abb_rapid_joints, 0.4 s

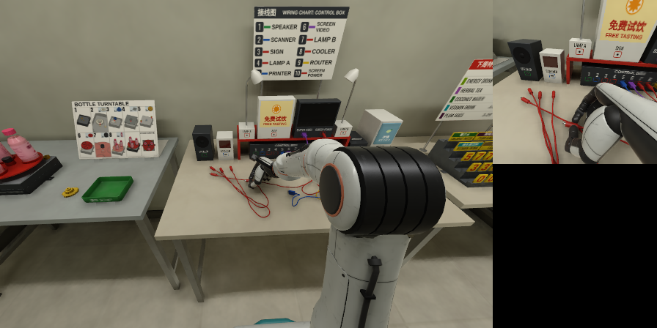R joints 3 14 115 -105 -22 144, 689 100 22, 10 50 -86, 98 -20 0, 0, tips 25 49 155, 26 76 158, 9 63 92, -14 60 82, -31 58 74. Torso joints 341. Base. Head -3 37. Camera 28 152 622, 80 -4 -60, -5 -100 0
MoveAbsJ [2.5,14.1,115.0,-104.5,-22.4,143.7], vmax, fine, tool0;
g_MoveTo 0.0;
Set_thumb [24.6,48.5,154.7];
Set_index [26.0,76.1,158.4];
Set_middle [9.2,63.1,91.6];
Set_ring [-14.4,60.4,81.6];
Set_little [-30.8,58.3,74.2];
Set_torso [340.8];
Set_base [0.0,0.0,0.0];
Set_head [-2.9,36.9];

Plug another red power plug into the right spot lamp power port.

MoveAbsJ [3.7,15.9,114.8,-99.0,-25.7,136.1], vmax, fine, tool0;
g_MoveTo 0.6;
Set_thumb [24.8,53.5,152.8];
Set_index [27.0,69.8,154.9];
Set_middle [9.2,63.2,92.0];
Set_ring [-14.2,61.2,80.5];
Set_little [-30.1,58.3,74.4];
Set_base [0.2,0.0,0.0];
